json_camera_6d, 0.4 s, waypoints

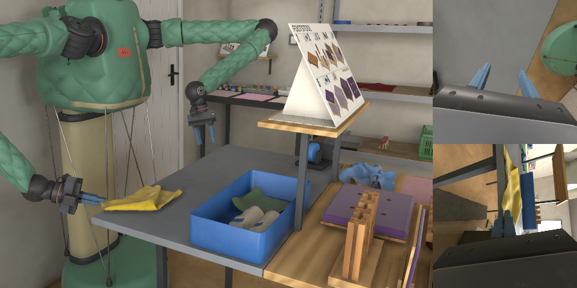R -375 188 1366, 95 23 19, 27 -93 -25, 2. L -41 -13 1741, 21 97 16, -86 10 50, 60. Base. Camera 1385, 2 -96 -28
{"right": {"position": [-0.375, 0.188, 1.366], "rotation": [-0.125, -0.287, 0.950, 0.274, -0.930, -0.245], "gripper": 0.002}, "left": {"position": [-0.041, -0.013, 1.741], "rotation": [-0.470, 0.239, -0.850, -0.858, 0.102, 0.503], "gripper": 0.060}, "base": [0.000, 0.000, 0.000]}

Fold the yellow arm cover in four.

{"right": {"position": [-0.364, 0.170, 1.363], "rotation": [-0.065, -0.286, 0.956, 0.407, -0.883, -0.236], "gripper": 0.000}, "left": {"position": [-0.041, -0.013, 1.740], "rotation": [-0.470, 0.239, -0.850, -0.858, 0.102, 0.503], "gripper": 0.060}, "base": [0.000, 0.000, 0.000]}
